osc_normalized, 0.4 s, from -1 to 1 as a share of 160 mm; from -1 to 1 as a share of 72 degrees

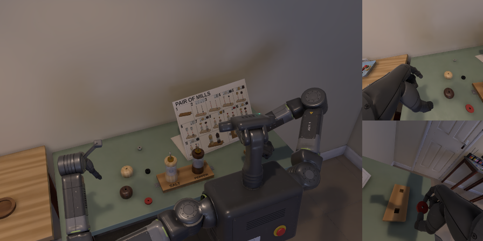R 362 -274 59, 19 -6 -98, -28 -96 0, 17, tips 18 24 107, 17 68 108, 6 45 63, -10 42 56, -22 42 51. L 373 475 254, 11 -38 -92, -96 -29 1, 48, tips 15 -4 124, 15 -89 125, 7 -44 74, -10 -40 66, -22 -39 60. Base. Camera -531 452 1164, 73 -27 -63, -36 -93 -2

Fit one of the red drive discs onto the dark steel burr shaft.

[0.120, 0.485, 0.310, 0.004, -0.001, 0.203, 0.96, 0.000, 0.000, 0.000, 0.000, 0.000, 0.000, 0.000, 0.000, 0.000, 0.000, 0.000, 0.000, 0.000, 0.000, 0.000, 0.001, 0.003, -0.002, 0.000, 0.000, 0.000, 0.02, 0.000, 0.000, 0.000, 0.000, 0.000, 0.000, 0.000, 0.000, 0.000, 0.000, 0.000, 0.000, 0.000, 0.000, 0.000, 0.000, 0.000, 0.000]
